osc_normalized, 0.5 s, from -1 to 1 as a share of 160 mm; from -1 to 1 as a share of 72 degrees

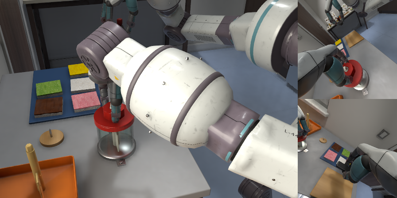R 456 -561 227, -1 -1 -100, 93 -38 0, 21, tips 22 36 153, 30 78 154, 6 78 154. L 660 -285 138, 1 0 -100, 36 93 0, 44, tips 21 -25 153, 29 -90 154, 6 -88 154. Base. Camera 966 285 599, -49 -67 -56, -80 60 0

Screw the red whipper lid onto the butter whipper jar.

[0.000, 0.000, 0.000, 0.000, 0.000, 0.000, 0.89, 0.000, 0.000, 0.000, 0.000, 0.000, 0.000, 0.000, 0.000, 0.000, 0.001, -0.007, 0.005, -0.006, 0.000, -0.007, 0.52, 0.000, 0.000, 0.000, 0.000, 0.000, 0.000, -0.005, -0.006, 0.006, 0.000, 0.000, 0.000]
